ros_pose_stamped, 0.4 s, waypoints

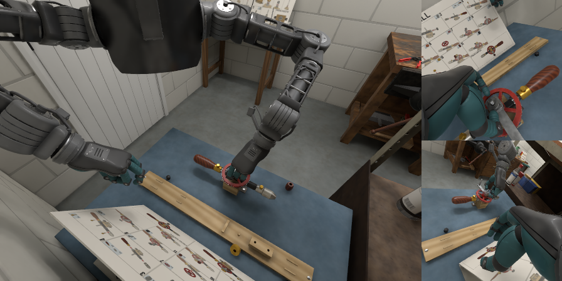R 486 -125 193, 0 0 -100, 18 98 0, 42, tips 15 18 124, 23 76 125, 6 76 125, -10 40 66. L 470 198 93, -16 -3 -99, -58 82 7, 20, tips 17 -23 107, 17 -71 107, 6 -44 71, -10 -41 63. Base. Camera 785 28 614, -66 16 -73, 23 97 1
right_pose: {position: {x: 0.4859, y: -0.1247, z: 0.1925}, orientation: {x: 0.090, y: 0.996, z: 0.000, w: 0.002}}
right_gripper: {position: 0.0424}
right_thumb: {thumb_x: 0.0154, thumb_y: 0.0182, thumb_z: 0.1243}
right_index: {index_x: 0.0235, index_y: 0.0756, index_z: 0.1254}
right_middle: {middle_x: 0.0059, middle_y: 0.0756, middle_z: 0.1253}
right_ring: {ring_x: -0.0101, ring_y: 0.0404, ring_z: 0.0656}
left_pose: {position: {x: 0.4700, y: 0.1980, z: 0.0932}, orientation: {x: 0.304, y: -0.949, z: -0.011, w: 0.079}}
left_gripper: {position: 0.0197}
left_thumb: {thumb_x: 0.0168, thumb_y: -0.0229, thumb_z: 0.1069}
left_index: {index_x: 0.0170, index_y: -0.0711, index_z: 0.1071}
left_middle: {middle_x: 0.0062, middle_y: -0.0440, middle_z: 0.0706}
left_ring: {ring_x: -0.0098, ring_y: -0.0407, ring_z: 0.0633}
base: {forward: 0.0000, left: 0.0000, turn_left: 0.000}

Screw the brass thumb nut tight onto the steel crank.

right_pose: {position: {x: 0.4857, y: -0.1248, z: 0.1925}, orientation: {x: 0.090, y: 0.996, z: 0.000, w: 0.002}}
right_thumb: {thumb_x: 0.0153, thumb_y: 0.0184, thumb_z: 0.1243}
right_index: {index_x: 0.0235, index_y: 0.0755, index_z: 0.1254}
right_ring: {ring_x: -0.0101, ring_y: 0.0410, ring_z: 0.0653}
left_pose: {position: {x: 0.4729, y: 0.1975, z: 0.0974}, orientation: {x: 0.304, y: -0.949, z: -0.011, w: 0.079}}
left_gripper: {position: 0.0194}
left_thumb: {thumb_x: 0.0169, thumb_y: -0.0229, thumb_z: 0.1072}
left_index: {index_x: 0.0169, index_y: -0.0715, index_z: 0.1070}
left_middle: {middle_x: 0.0062, middle_y: -0.0438, middle_z: 0.0735}
left_ring: {ring_x: -0.0098, ring_y: -0.0403, ring_z: 0.0651}
